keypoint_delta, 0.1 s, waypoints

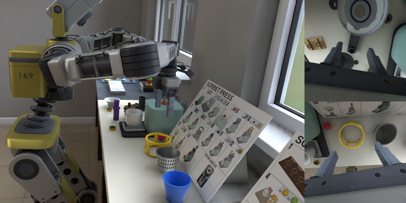R 64 316 928, 0 100 0, 38 0 -92, 87. L 93 377 1384, 0 100 0, -13 0 -99, 58. Base. Camera 497, 2 30 95, 100 -8 0

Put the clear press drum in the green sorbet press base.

R501501500499499500497500500 L500513500500500501499500501 B500500500
